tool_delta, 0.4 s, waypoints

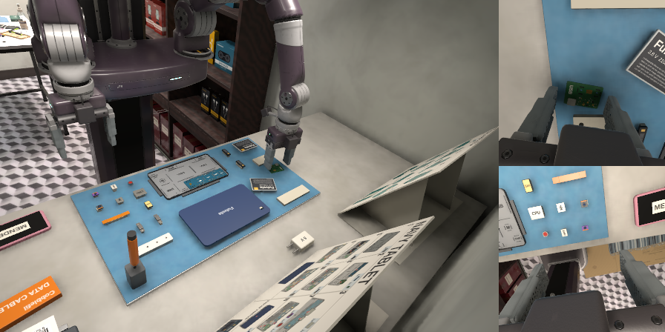R -308 424 569, 1 100 -1, -76 0 -65, 94. L 166 541 749, 0 100 1, -87 0 -49, 62. Base. Camera 578, 9 60 79, 99 -14 0

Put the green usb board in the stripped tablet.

R500500500 L500501514500500500500 B500500500
